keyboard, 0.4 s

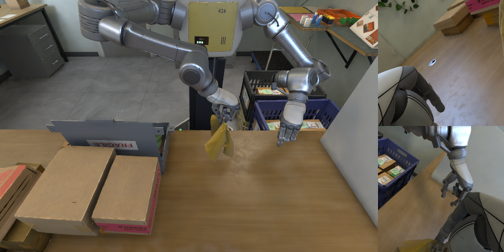R 120 470 521, 0 100 0, 100 0 -5, 0, tips 17 43 133, 18 58 134, 7 49 68, -11 47 60. L 340 549 498, -5 99 -13, 35 13 93, 16, tips 15 -28 134, 17 -74 136, 7 -47 80, -11 -44 72. Base. Camera 682, -1 69 72, 100 1 0

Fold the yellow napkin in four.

R> a1 r4 e1 L> a2 r2 s1 i1 j2
